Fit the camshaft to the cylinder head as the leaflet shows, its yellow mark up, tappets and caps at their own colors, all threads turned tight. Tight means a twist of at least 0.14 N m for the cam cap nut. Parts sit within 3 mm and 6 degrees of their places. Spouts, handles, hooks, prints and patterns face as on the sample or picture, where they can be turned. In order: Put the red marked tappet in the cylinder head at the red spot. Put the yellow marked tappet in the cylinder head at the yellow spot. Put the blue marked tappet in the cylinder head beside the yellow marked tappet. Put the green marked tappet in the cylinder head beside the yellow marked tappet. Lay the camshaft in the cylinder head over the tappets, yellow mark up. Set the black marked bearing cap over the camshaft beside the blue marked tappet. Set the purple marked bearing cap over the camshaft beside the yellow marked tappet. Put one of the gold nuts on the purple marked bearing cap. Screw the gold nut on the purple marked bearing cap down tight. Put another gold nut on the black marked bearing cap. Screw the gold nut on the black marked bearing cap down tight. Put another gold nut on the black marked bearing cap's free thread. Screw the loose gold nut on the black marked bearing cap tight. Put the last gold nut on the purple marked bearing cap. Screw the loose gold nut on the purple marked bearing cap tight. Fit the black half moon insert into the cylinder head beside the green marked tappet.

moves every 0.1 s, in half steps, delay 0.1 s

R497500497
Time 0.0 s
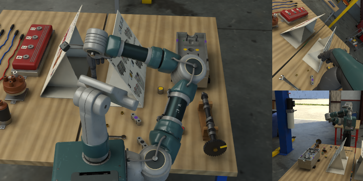C540 R462736555500600500493500600096t515488623i521606624m504606625r487607622l472604602e543714526

R497494497
R497482497e502486501
R498466496e503468500
R498454496e501456498
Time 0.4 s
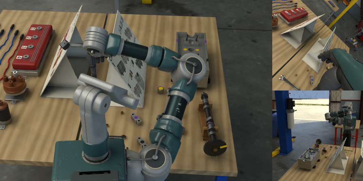C540 R462732555499600499493501600096t515488623i521606624m504606625r487607622l472604602e543711526

R497448497e498456499
R497452497e500458500
R497456497e502458501
R498456499e503458500
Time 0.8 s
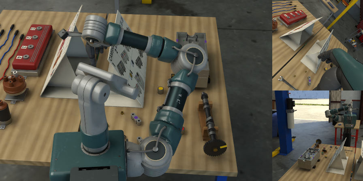C540 R462722555500600499493501600096t515488623i521606624m504606625r487607622l472604602e543701525

R498456499e503460500
R498458496e502462501
R498458496e502460501
R497464497e504462501
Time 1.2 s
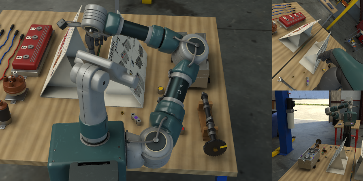C540 R462713555499600499493501600096t515488623i521606624m504606625r487607622l472604602e543692526

R497476497e504472501
hold
hold
hold
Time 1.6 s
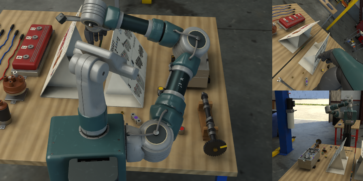C540 R462710555500600499493501600096t515488623i521606624m504606625r487607622l472604602e543688526

hold
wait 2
Ri501500500r500495501
Rm501500500r500472499l501485506
Ri502500500m502500500r501440477l505454502
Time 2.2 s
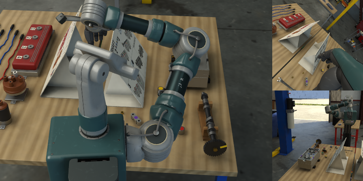C540 R462710555499600499493500600096t515488623i522605624m504606625r487603622l472604602e543688526

Rm502500500r502441452l507437478
Rr505466447l506453454
Rr503492468l504481457
Rr500500492l500499478
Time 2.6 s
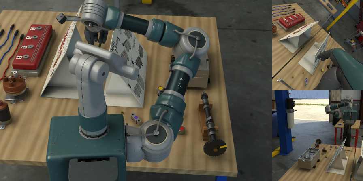C540 R462710555499600499493500600096t515488623i523606624m506606625r490540572l478538573e543688526

Rr500500498l501500496
Rr499500498l501500498
R495502496
R491506495497498503500l500501498
R485510493493494505500e504506501
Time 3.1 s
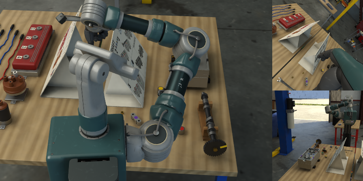C540 R462710555499600499493501600096t515488623i523606624m506606625r490540567l479539560e543689526

R482514490488492508500e506504499
R475518487486492511500e506508502
R470522483483490515500e505512504
R464524481480488518500e506514502
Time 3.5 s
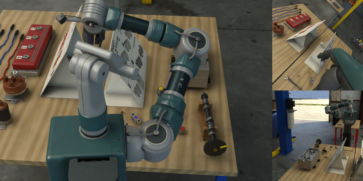C540 R457714553493599490487509599096t515488623i523606624m506606625r490540567l479539560e544690526

R459522477477488522500e509516502
R455520473474488525500e507516504
R450518470470488530500e507518504
R447516467467488535500e510522503
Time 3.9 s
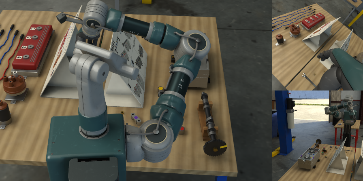C540 R448718548478593472475523594096t515488623i523606624m506606625r490540567l479539560e545693527

R446508469466492539500e510524503
R444498470463494542500e510524503
R445490473459498547500e512524502
R444478480457502550500e512524502
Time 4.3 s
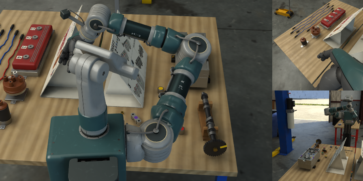C540 R436718541457573448461537584096t515488623i523606624m506606625r490540567l479539560e546697527

R447468493454508553500e510528503
R452458508453516555500e510532503
R460454527449522556500e512532502
R471452548448528558500e513532500
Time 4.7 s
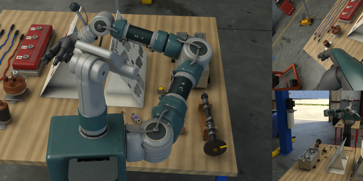C540 R425710540431531434451547573096t515488623i523606624m506606625r490540567l479539560e548703528

R482454573447536555500e513534500
R497460596446544554500e513536500
R513474617445552551500e514536499
R532490632444558547500e513528497
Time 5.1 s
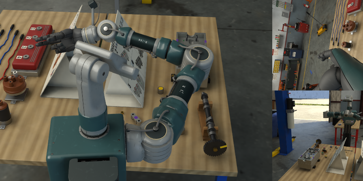C540 R422699558414476455450555567096t515488623i523606624m506606625r490540567l479539560e551709528

R545502632442560543500e510524498
R548500609444554537500e508508496
R535486567450542529500e507486495
R516466521457528521500e501468496
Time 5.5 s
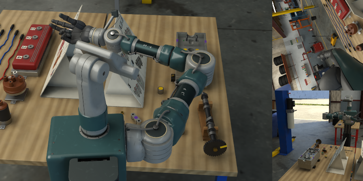C540 R432697586418443507458568560096t515488623i523606624m506606625r490540567l479539560e553710527

R499454486462516515500e501452493
R488452464463508511500e500446490
R486460457462504508500e500444487
R492474460462506505500e500444484
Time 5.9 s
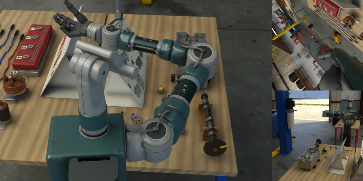C540 R432688585426441532456578544096t515488623i523606624m506606625r490540567l479539560e553700525

R506486474458512504500e503454484
R533500504450522508500e511470483
R574516545437538513500e524492483
R625538584423554522500e534514484
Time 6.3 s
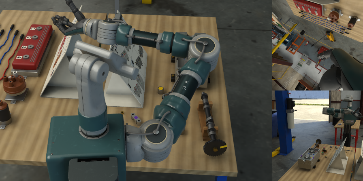C540 R437687584435453559456587521096t515488623i523606624m506606625r490540567l479539560e555693521

R670564602411568530500e545534483
R696588592404574535500e550546479
R701602561404572535500e549552478
R689606525407568535500e546548475
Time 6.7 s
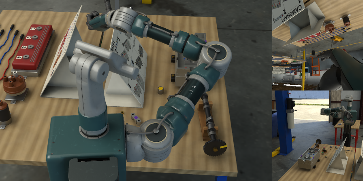C540 R476704605481498598440579490096t515488623i523606624m506606625r490540567l479539560e566702517

R670602491413562534500e541544474
R649594466418556531500e540540470
R631582450422548529500e536540472
R613566437428542529500e532534470
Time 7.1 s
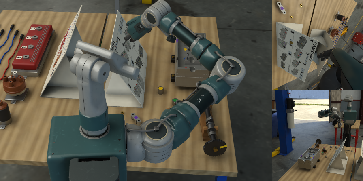C540 R512727602515557581417551479096t515488623i523606624m506606625r490540567l479539560e575710511

R597552429433536528500e531528468
R582538428439530525500e527524470
R570524430445526523500e521522478
R559518434452520520500
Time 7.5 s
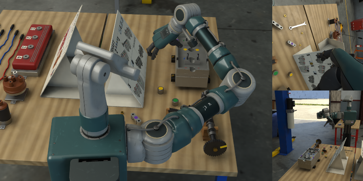C540 R533739587515590541404523483096t515488623i523606624m506606625r490540567l479539560e581716504

R549510440459516518500
R543502447465514515500
R535500454470510512500
R527498460477508509500
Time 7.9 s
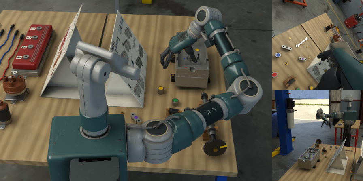C540 R543741574506599512401507490096t515488623i523606624m506606625r490540567l479539560e584718499

R520498470482506509500e508510491
R515496479488504506500e504510498
R506498487493502502500
R499498494497500500500
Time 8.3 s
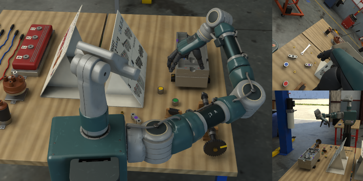C540 R548741568500600500400500494096t515488623i523606624m506606625r490540567l479539560e585719497

hold
hold
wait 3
R497498495
R495498493
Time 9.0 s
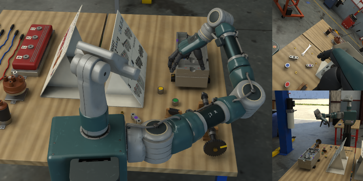C540 R548741568500600500400500493096t515488623i523606624m506606625r490540567l479539560e585719497

hold
R497498497
hold
hold
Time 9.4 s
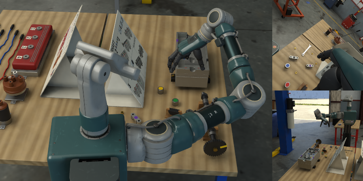C540 R547741567500600500400500493096t515488623i523606624m506606625r490540567l479539560e585719497

R497508497t500505501i500491501m500494500
R497518497t500511501i500486501m500489500
R498538496t500511501i501486501m500488500
R500556497t500512500i501489500m500488500
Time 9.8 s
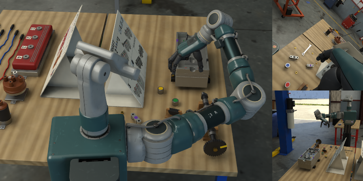C540 R547745567500600500400500493082t515497624i523592626m506596625r490540567l479539560e586721496

R498576499t500512500i500489500m500488500
R497590497t500513500i500489500m500488500
R497600497t500512500i500496500m500488500
R498604499t500504500i500495500m500495500
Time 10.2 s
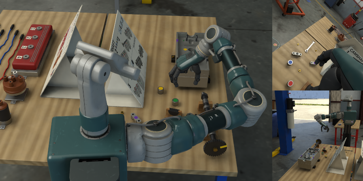C540 R547764567500600499400500493054t515512624i524580626m506582625r490540567l479539560e587726494

R498604499t500503500m500496500e501524493
R498604499i500498500r500500499e498522496
R498602499t500512499i500495499m500493499r500501498l500500498
R497598497t500501500i500499500m500499500r500500499l500500499
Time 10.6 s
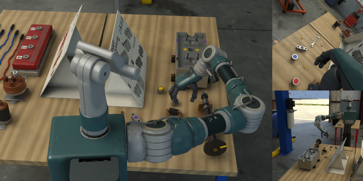C540 R547786567500600500400500494046t515516624i524577625m506577625r490540566l479539560e587732493

R497582497t500499500
R500566497503500500500t500496500i500502500r500500501l501500501
R500544497
R497526497
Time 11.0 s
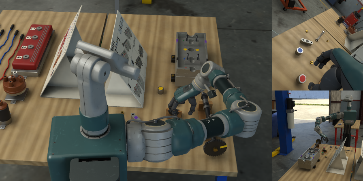C540 R547801567500600500400500493046t515516624i524577625m506577625r490540566l479539560e586737493

R497510497
hold
hold
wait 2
R498506499
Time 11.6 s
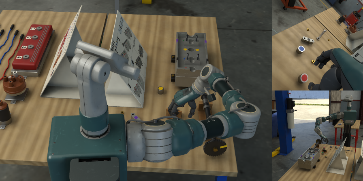C540 R547803567500600501400500493046t515516624i524577625m506577625r490540566l479539560e585737494

R498514499
R500530497
R500542497
R499550494498500499500
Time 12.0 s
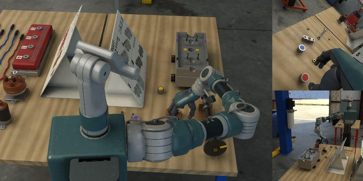C540 R548807567500600501400500493046t515516624i524577625m506577625r490540566l479539560e584740494

R498548496
R500544497e488514511
R498534499
R498524499
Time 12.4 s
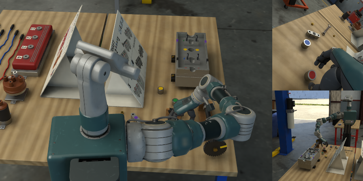C540 R548817567500600500400500493046t515516624i524577625m506577625r490540566l479539560e582743496

R498518499
hold
R497502497
hold
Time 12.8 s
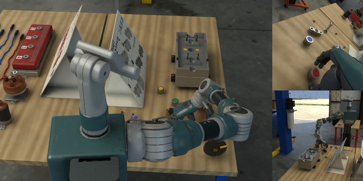C540 R548821567500600500400500493046t515516624i524577625m506577625r490540566l479539560e581744496

Rt500506500i500495500m500494500
Rt500511500i500489500m500489500
Rt500512500i500489500m500488500
Rt500504500i500495500m500499499
Rt500504499i500499500m500498499r500500499l500500499
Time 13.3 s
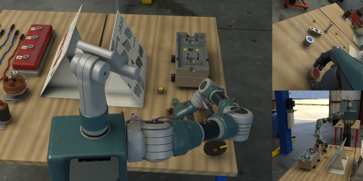C540 R548821567500600500400500493026t515526624i524567625m506567626r490540566l479539560e581744496

Rt501510498i499496499m500495498r500500497l500500497
Rt501516496i499493498m500491498
Rt501511497i499494498m500494498r500500497
Rt501512497i499492498m500493498r500500497l501501498
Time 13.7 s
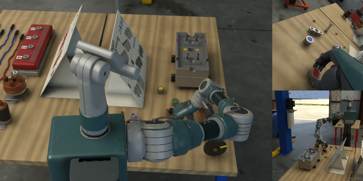C540 R548821567500600500400500493023t515528624i524567625m506566625r490540563l479539557e581744496

Rl501501498
Rr500500497l501501498
Rr500500497l500500498
hold
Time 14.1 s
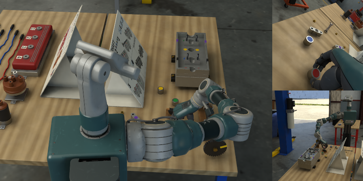C540 R548821567500600500400500493023t515528624i524566625m506565625r490540560l479540554e581744496

R498494499r500501497l500500498
R500486497
R498470496
R498452496i499494499r500501499l500501499
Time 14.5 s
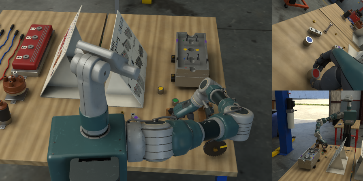C540 R548818567500600500400500493023t515528624i524566625m506565625r490541557l479540552e582743496

R497432497
R497414497
R497402497t501515496i499492498m500493498r499501499l500501499
R497396497e512464494
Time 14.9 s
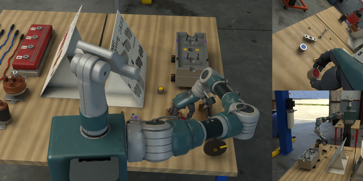C540 R548801567500600500400500493023t515528624i524566625m506565625r490542557l478542551e586737493

R497394497r500501499e510464498
R497394497m500492497e508464496
R497396497
R497398497
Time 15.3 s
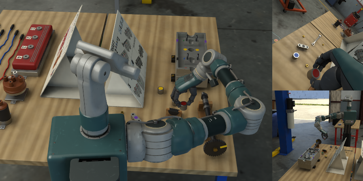C540 R548779567500600500400500493023t515528624i524566625m507565625r490542556l478542551e588730492

R498410496
R498426496
R498444499
R498462499
